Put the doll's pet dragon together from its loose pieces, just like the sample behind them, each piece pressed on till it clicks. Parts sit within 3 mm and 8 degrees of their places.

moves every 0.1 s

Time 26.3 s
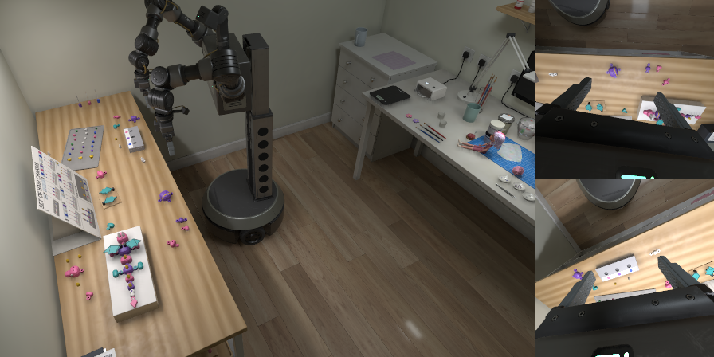C543 R349752670500600500527500404110e369652728 L399739562500600500528500404110e461656573

hold
R500498500 L500498500
R500493500e500493500 L500493500e500493500
R500485500e500485500 L500485500e500485500
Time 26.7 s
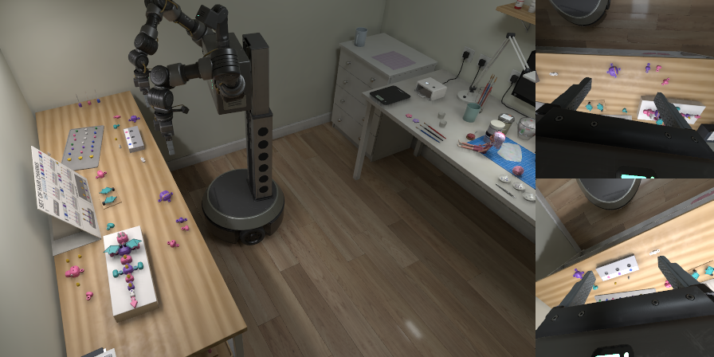C543 R349750670500600500527500404110e369651728 L399737562500600500528500404110e461655573

R500479501e500479500 L500478501e500479500
R501474501e501476501 L501474501e500476502
R501472500e502475501 L500472501e501475502
R500475500e501477500 L500476500e500477501
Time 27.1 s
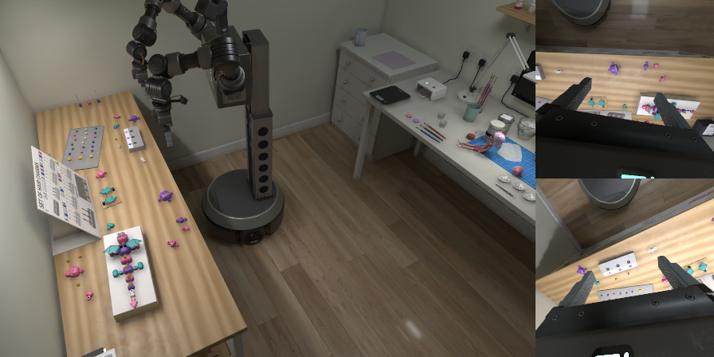C543 R349739670500600500527500404110e370641728 L399726562500600500528500404110e461645574

R500479500e500479500 L500479500e500479500
R500480500e500479500 L500480500e500479500
R500480500e500479500 L500479500e500479500
R500480501e499479500 L500479500e500479500
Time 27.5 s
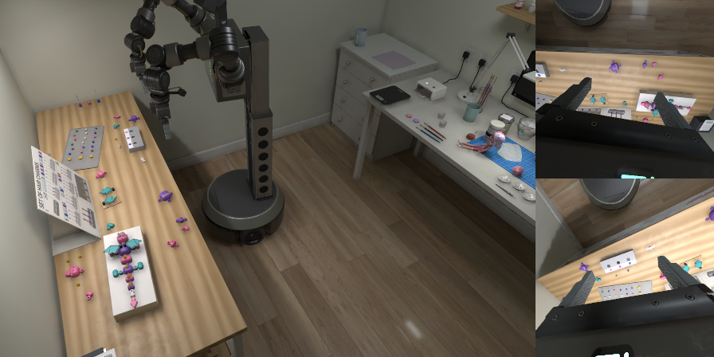C543 R349730670500600500527500404110e370633728 L399717562500600500528500404110e461636574

R500479501e499479500 L500479501e500479499
R500478500e500479500 L500479501e500479500
R500479500e500479500 L500479500e500479500
R500480500e499479499 L500480500e500479499
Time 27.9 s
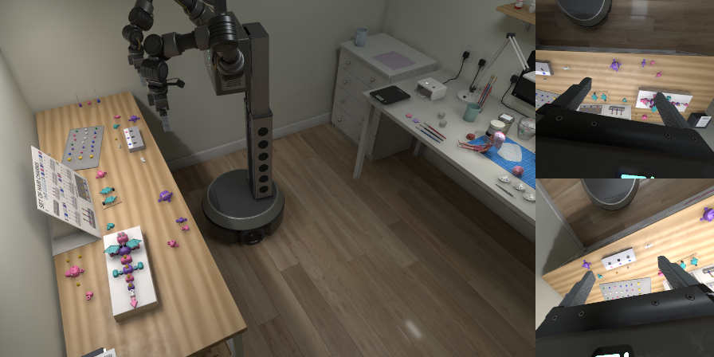C543 R349721670500600500527500404110e369624728 L399708562500600500528500404110e461627574

R500485500e498481498 L500485500e500482497
R500491500e498488498 L500491500e500489497
hold
hold
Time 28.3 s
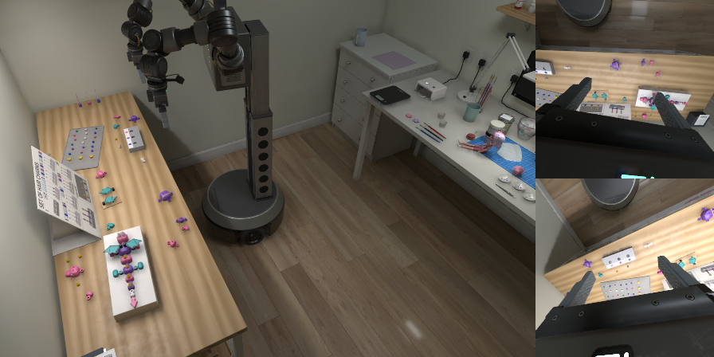C543 R349718670500600500527500404110e369618727 L399706562500600500528500404110e461622573

hold
hold
hold
B501500498
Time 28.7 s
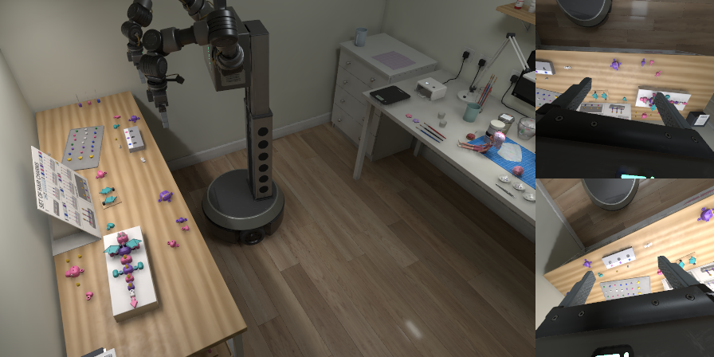C543 R349718670500600500527500404110e369618727 L399705562500600500528500404110e461622573

B502500493
B504500486
B507500478
R498501502 B510500470
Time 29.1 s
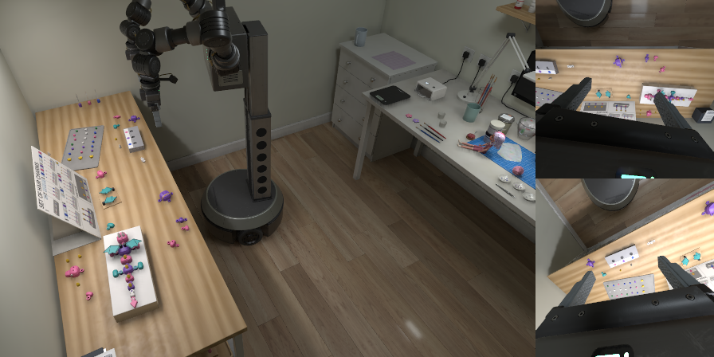C543 R346718675500600500523500403110e368618730 L390705564500600500523500403110e454622572

L497500502 B512500462
B514499456
B516499449
L499499501 B518499444
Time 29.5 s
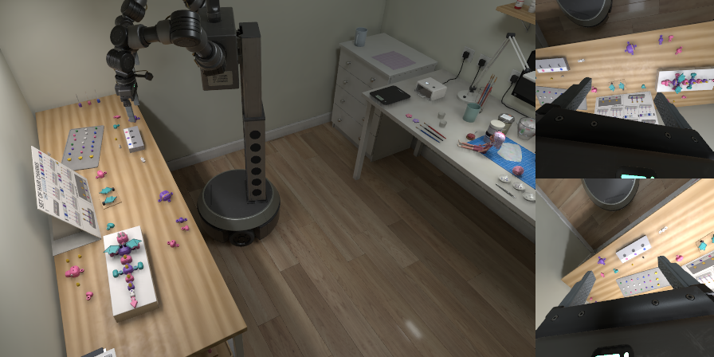C543 R335718689500600500509500400110e365618741 L364706574500600500509500400110e430622572

B519499439
B521499433
R499500502 B522498429
B524498425
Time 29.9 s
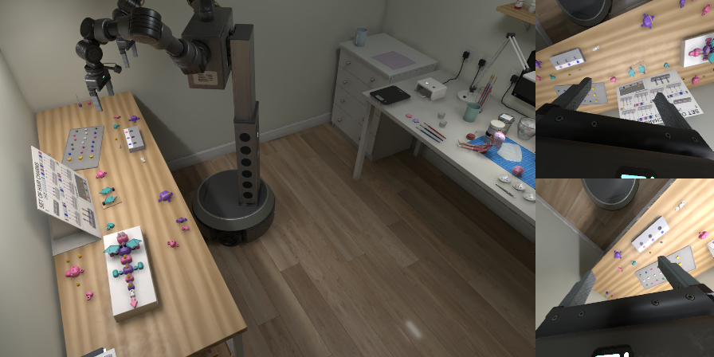C543 R326718709500600500491500400110e364618756 L333705591500600500491500400110e394622579

B525498423
L500499502 B526498420
R501499501 B526498417
B527498416
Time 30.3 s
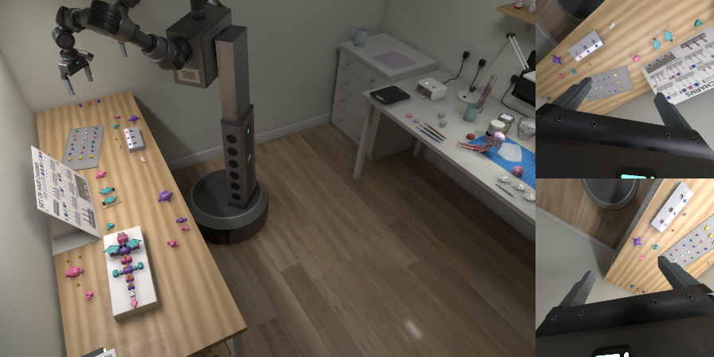C543 R318718739500600500468500405110e367618775 L297705622500600500468500405110e354622596

B527498416
B527498416
B526498417
B525498419
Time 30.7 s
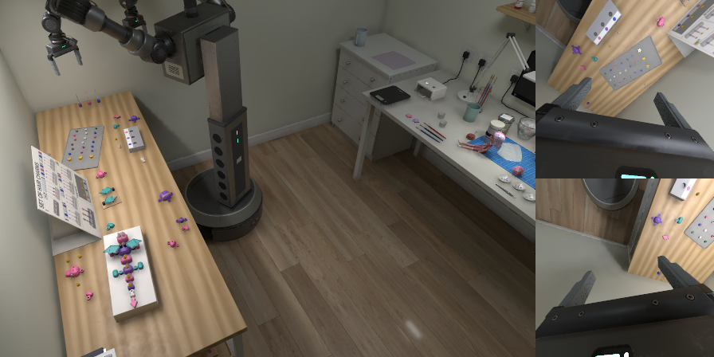C543 R319718775500600500442500418110e375618794 L266706669500600500443500418110e317622623

B525498421
B525498423
B523498429
B522498432
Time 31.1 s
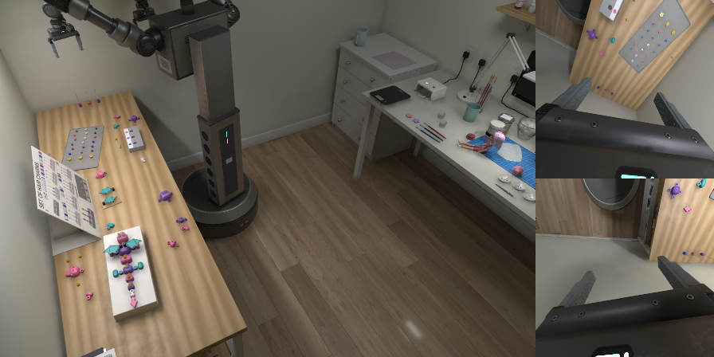C543 R327718803500600500425500433110e386618808 L252705711500600500426500433110e290622656

B520498438
B518498443
B516498449
L501499498 B514499456
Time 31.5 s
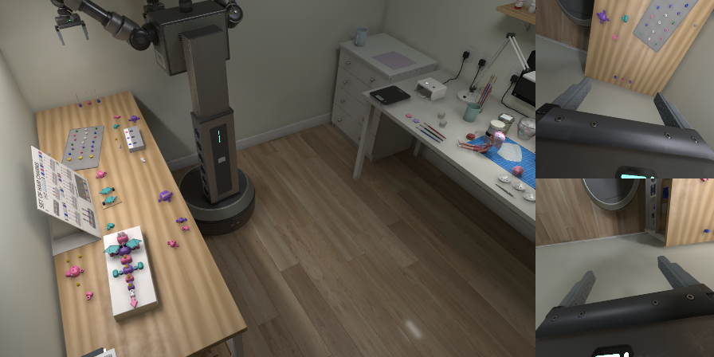C543 R337718822500600500415500447110e397618818 L247705744500600500415500447110e276622685

R500500498 B512499463
L500500498 B510499469
L500500498 B508499475
R500499499 B505499483
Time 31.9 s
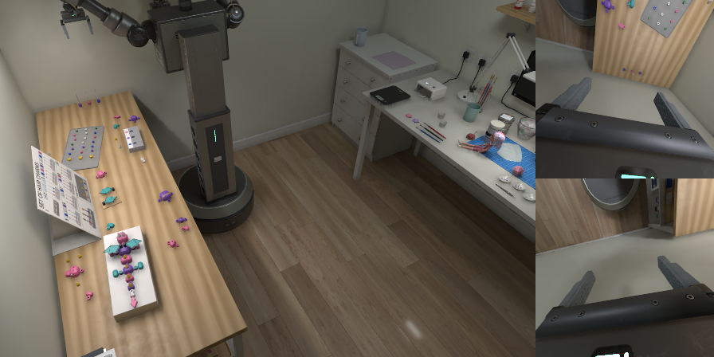C543 R343718830500600500411500454110e403618822 L247705760500600500411500454110e270622701

R500499499 L501499498 B502499491
B498499496
L500500497 B491499499
B481499499
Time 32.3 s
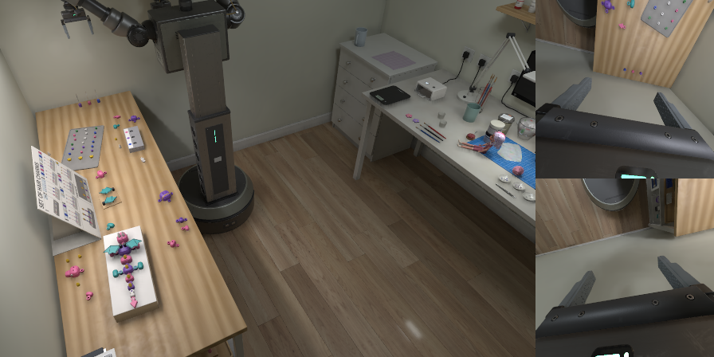C543 R344718830500600500411500455110e404618821 L247705760500600500411500454110e270622701

L501499497 B471499496
B461500493
B453500492
B446500494
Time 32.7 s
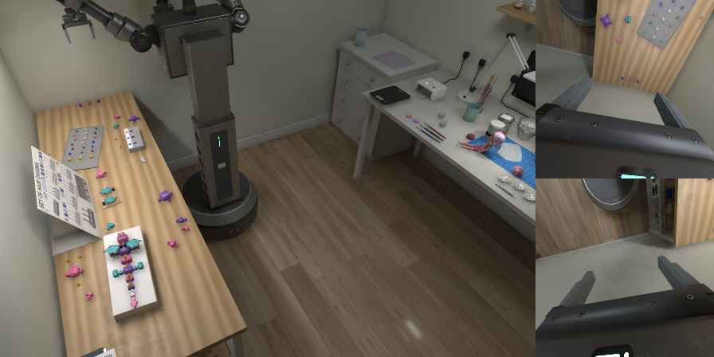C543 R352718813500600500411500454110e411618807 L256705743500600500411500454110e277622687

B440500495
B435501495
B431501495
B431501497
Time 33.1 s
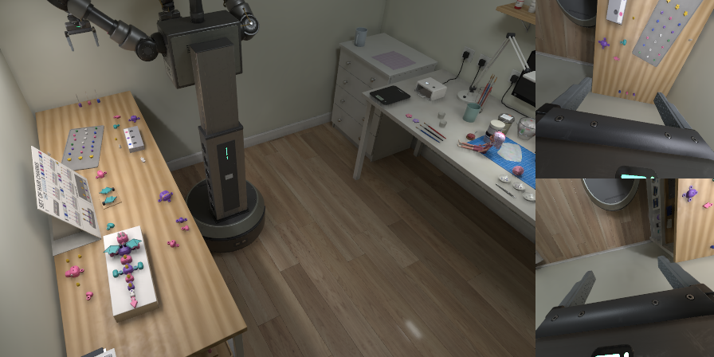C543 R365718788500600500411500455110e424618783 L269705718500600500411500454110e290622663

B431501498
B432501498
B436501498
B442501499
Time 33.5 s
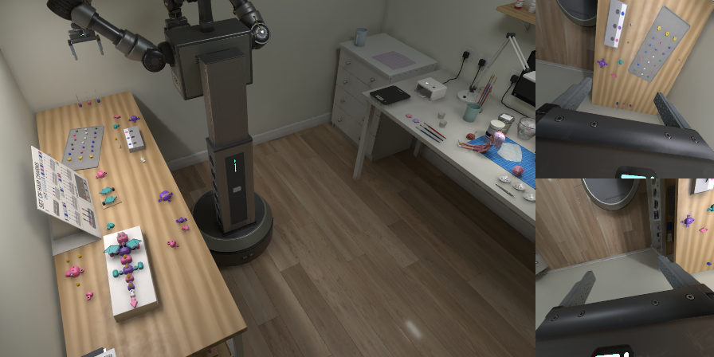C543 R379718762500600500411500455110e438618757 L282705693500600500411500455110e303622638

B447501500
B454501501
B463501502
B472501502
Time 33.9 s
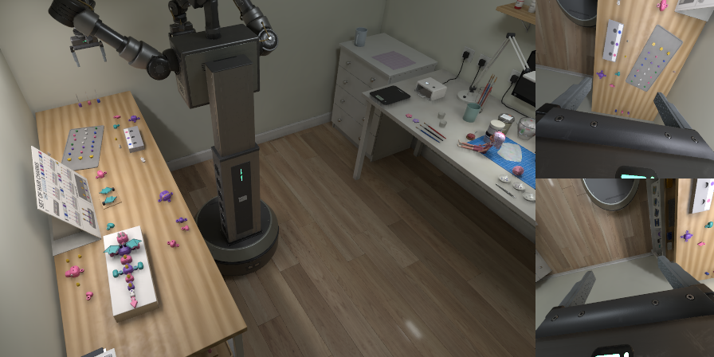C543 R387718747500600500410500455110e447618739 L290705678500600500411500455110e311622620

B482501502
B492501502
hold
hold
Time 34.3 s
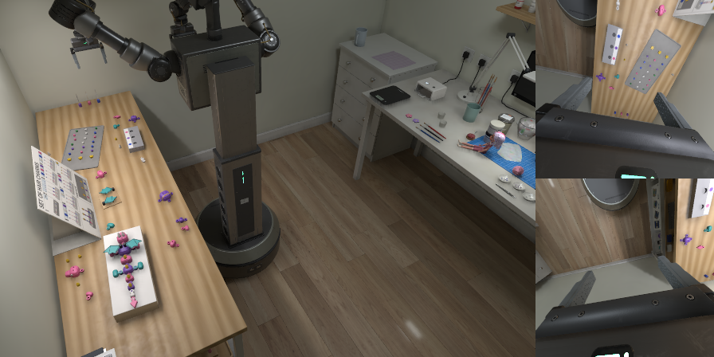C543 R389718743500600500411500455110e449618735 L292705674500600500411500455110e314622615

hold
hold
hold
L501505492500500500460 B500500500
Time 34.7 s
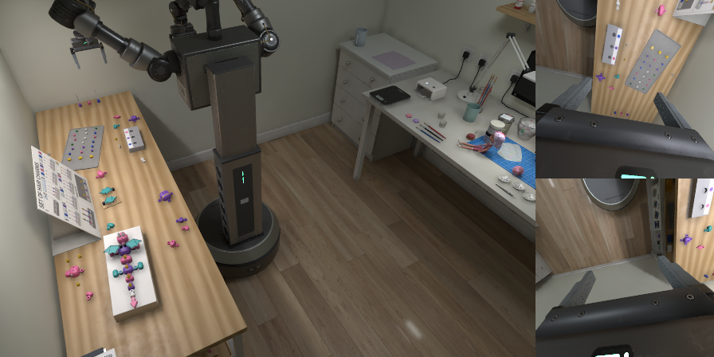C543 R389718743500600500411500455110e449618735 L292705673500600500411500455110e314622616

L501512484500500500460
L502517470500500500460
L504517459500500500461e503512461
L508515450e511508457
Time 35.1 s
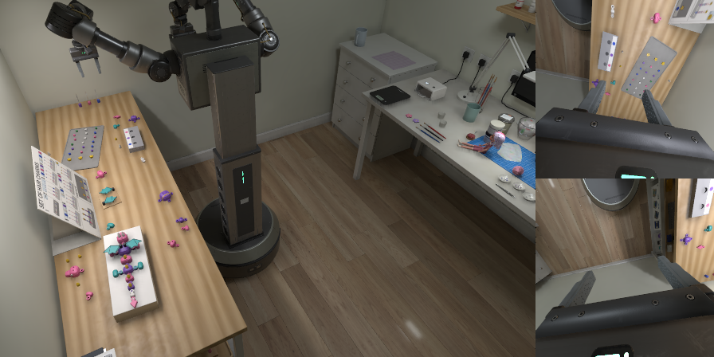C543 R388718744500600500411500455110e449618735 L293712660500600500411500455057e313627604

L512513447500501500500e514511453
L514514448500507500500e516513453
L514517449499513500500e524505458
L514519450499518500500e527503462
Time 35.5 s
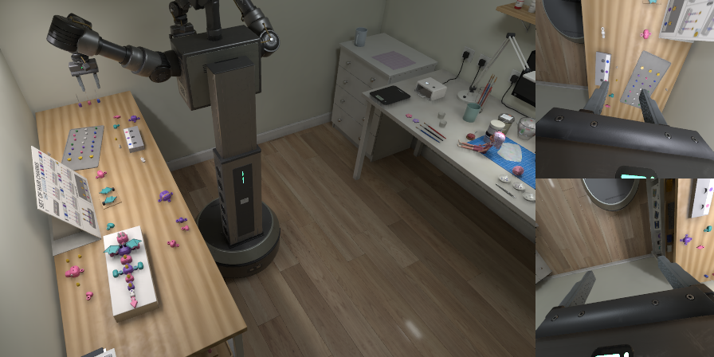C543 R388718743500600500411500455110e449618735 L298719638500600501406500467054e320631585

L515522451499521500500e525509462
L516525453499524500500e522514464
L515529454499527500500
L512533458500528500500
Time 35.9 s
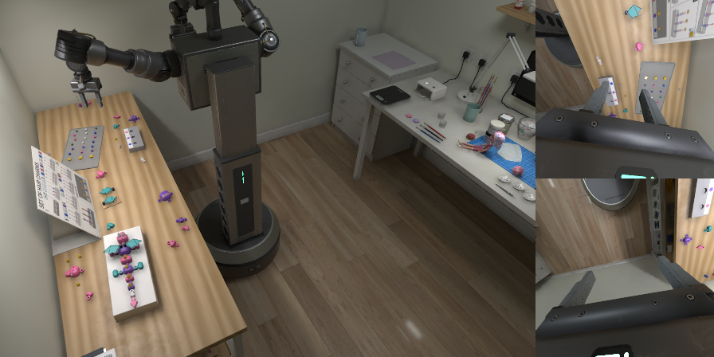C543 R389718743500600500411500455110e449618735 L304730619500600500400500502054e330637569

L508537461500529500500
L502542466499530501500
L495545472499530501500
L488547481499528500500
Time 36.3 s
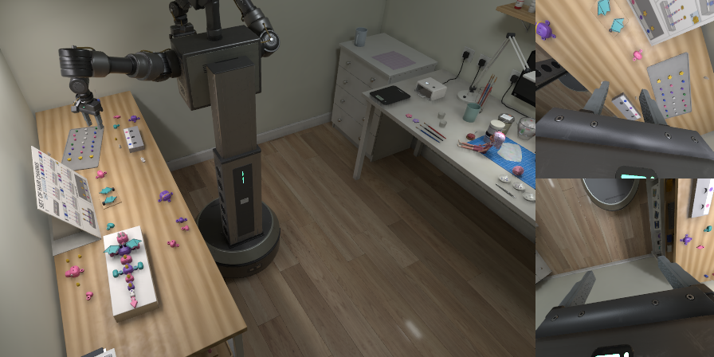C543 R389718743500600500411500455110e449618735 L305749605500600501410500543054e333647560

L481550488499527500500
L478551495499525500500
L478551500500522501500
L481552503500517501500
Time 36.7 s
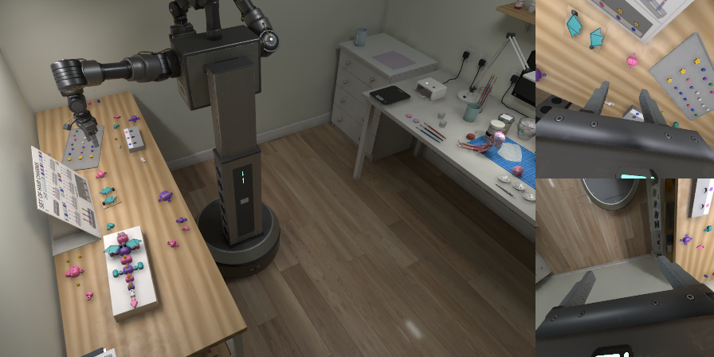C543 R388718743500600500411500455110e449618735 L296770604501600501430500571054e322660563

L485553503500512501500
L488553503500506501500
L491553503
L493551503e477531520
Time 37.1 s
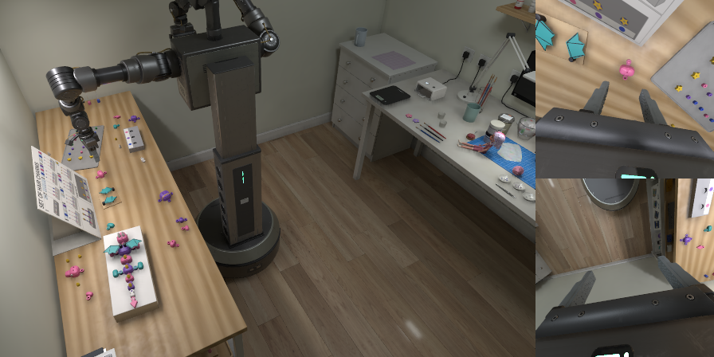C543 R388718743500600500411500455110e449618735 L292793605500600500436500577054e311672570

L496547502
L498536501
L500524500
L501511500
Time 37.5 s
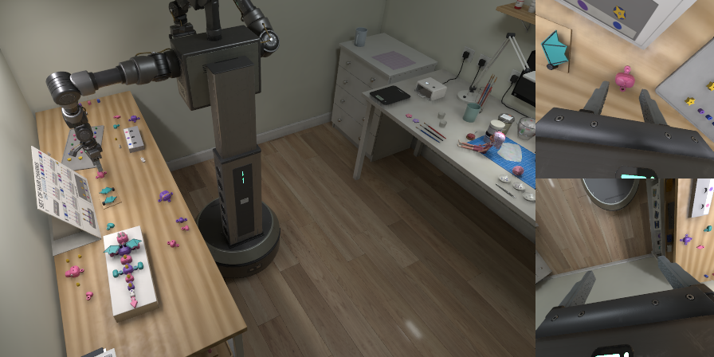C543 R388718743500600500411500455110e449618735 L291807605500600500436500576054e304681578

L501503500
hold
hold
L499513500500501500500
